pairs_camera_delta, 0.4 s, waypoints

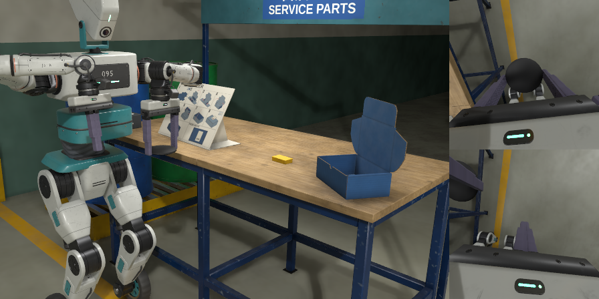R -405 -8 1458, 12 98 15, -68 19 -71, 0. L -212 -4 1537, -1 97 26, -69 18 -70, 99. Base. Camera 542, 1 -96 -26

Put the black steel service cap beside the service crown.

R: position x=+0 y=+0 z=+0 grip=+3 | L: position x=+0 y=-1 z=+0 grip=-10 | base forward=+131 left=+0 turn_left=+0.0
